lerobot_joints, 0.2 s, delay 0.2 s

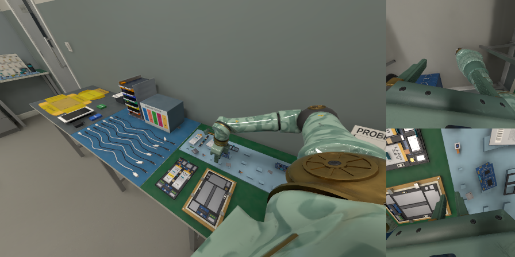R joints 55 77 -79 108 -129 82 -12, 353 -419 988, 0 0 -100, 35 -94 0, 21. L joints 83 91 -78 130 128 -112 75, 297 398 1162, 0 0 -100, 0 -100 0, 110. Torso joints 479. Base. Camera 93 -53 1529, 62 -48 -62, -62 -79 0
{"right_j1.pos": 55.2, "right_j2.pos": 77.0, "right_j3.pos": -78.6, "right_j4.pos": 107.5, "right_j5.pos": -129.2, "right_j6.pos": 82.1, "right_j7.pos": -11.5, "right_grip.pos": 19, "left_j1.pos": 82.6, "left_j2.pos": 91.4, "left_j3.pos": -78.5, "left_j4.pos": 129.7, "left_j5.pos": 128.1, "left_j6.pos": -111.5, "left_j7.pos": 74.7, "left_grip.pos": 100, "t1.pos": 478.7, "forward.pos": 0.0, "left.pos": 0.0, "turn_left.pos": 0.0}

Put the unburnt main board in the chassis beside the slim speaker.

{"right_j1.pos": 52.6, "right_j2.pos": 75.1, "right_j3.pos": -76.1, "right_j4.pos": 99.9, "right_j5.pos": -127.1, "right_j6.pos": 80.3, "right_j7.pos": 6.2, "right_grip.pos": 17, "left_j1.pos": 82.6, "left_j2.pos": 91.3, "left_j3.pos": -78.5, "left_j4.pos": 129.6, "left_j5.pos": 128.0, "left_j6.pos": -111.5, "left_j7.pos": 74.7, "left_grip.pos": 100, "t1.pos": 478.6, "forward.pos": -0.1, "left.pos": 0.0, "turn_left.pos": 0.0}
